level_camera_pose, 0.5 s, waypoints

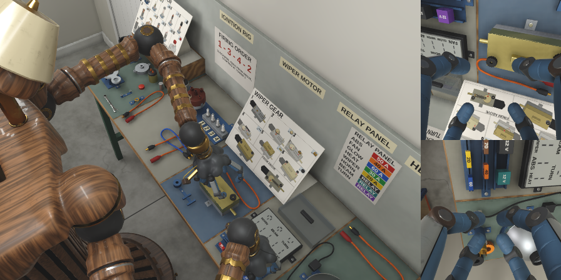R 141 1179 405, 24 97 -1, 96 -24 -17, 30, tips 0 -25 179, 25 0 179, 0 25 179, -25 0 179. L 34 1158 723, 37 93 -4, -93 37 5, 86, tips 0 54 179, 52 0 178, 0 -52 179, -52 0 179. Base. Camera 1338, -1 78 62, 100 1 0
R535795351524597499596476483030t500500500i500500500m500500500r500500500 L509789431537593496407537505086t500500500i500500500m500500500r500500500 B500500500

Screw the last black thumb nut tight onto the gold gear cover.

Ri499500500m499500500r499500500 L503781431554584492416555504090t500501500i502500500m500498500r498500500
